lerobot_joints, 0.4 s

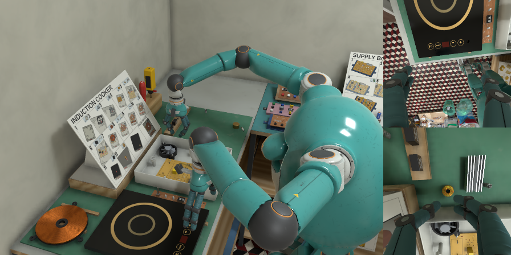R joints 98 56 -93 75 -77 74 42, 567 -243 71, 0 1 -100, -100 9 0, 24, tips 0 -21 145, 12 20 147, -12 20 146. L joints 91 93 -64 128 -72 90 -48, 346 289 197, 0 -1 -100, -26 -96 1, 126, tips 0 75 145, 12 -74 147, -12 -74 147. Torso joints 471. Base. Camera 205 1040 976, 19 -81 -55, -97 -23 1
{"right_j1.pos": 98.3, "right_j2.pos": 55.8, "right_j3.pos": -93.3, "right_j4.pos": 74.6, "right_j5.pos": -76.8, "right_j6.pos": 74.2, "right_j7.pos": 41.8, "right_grip.pos": 19, "right_thumb_x.pos": 0.0, "right_thumb_y.pos": -20.9, "right_thumb_z.pos": 145.4, "right_index_x.pos": 11.5, "right_index_y.pos": 20.0, "right_index_z.pos": 146.5, "right_middle_x.pos": -11.5, "right_middle_y.pos": 20.0, "right_middle_z.pos": 146.4, "left_j1.pos": 90.7, "left_j2.pos": 93.2, "left_j3.pos": -64.4, "left_j4.pos": 128.2, "left_j5.pos": -72.2, "left_j6.pos": 89.5, "left_j7.pos": -48.2, "left_grip.pos": 100, "left_thumb_x.pos": 0.0, "left_thumb_y.pos": 75.1, "left_thumb_z.pos": 145.4, "left_index_x.pos": 11.5, "left_index_y.pos": -74.1, "left_index_z.pos": 146.5, "left_middle_x.pos": -11.5, "left_middle_y.pos": -74.1, "left_middle_z.pos": 146.5, "t1.pos": 471.2, "forward.pos": 0.0, "left.pos": 0.0, "turn_left.pos": 0.0}

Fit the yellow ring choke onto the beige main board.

{"right_j1.pos": 97.0, "right_j2.pos": 55.1, "right_j3.pos": -93.5, "right_j4.pos": 74.3, "right_j5.pos": -77.6, "right_j6.pos": 72.8, "right_j7.pos": 42.0, "right_grip.pos": 19, "right_thumb_x.pos": 0.0, "right_thumb_y.pos": -20.1, "right_thumb_z.pos": 145.4, "right_index_x.pos": 11.5, "right_index_y.pos": 19.2, "right_index_z.pos": 146.4, "right_middle_x.pos": -11.5, "right_middle_y.pos": 20.1, "right_middle_z.pos": 146.3, "left_j1.pos": 90.7, "left_j2.pos": 93.2, "left_j3.pos": -64.4, "left_j4.pos": 128.2, "left_j5.pos": -72.2, "left_j6.pos": 89.5, "left_j7.pos": -48.2, "left_grip.pos": 100, "left_thumb_x.pos": 0.0, "left_thumb_y.pos": 75.1, "left_thumb_z.pos": 145.4, "left_index_x.pos": 11.5, "left_index_y.pos": -74.1, "left_index_z.pos": 146.5, "left_middle_x.pos": -11.5, "left_middle_y.pos": -74.1, "left_middle_z.pos": 146.5, "t1.pos": 471.3, "forward.pos": -0.1, "left.pos": -0.1, "turn_left.pos": 0.0}
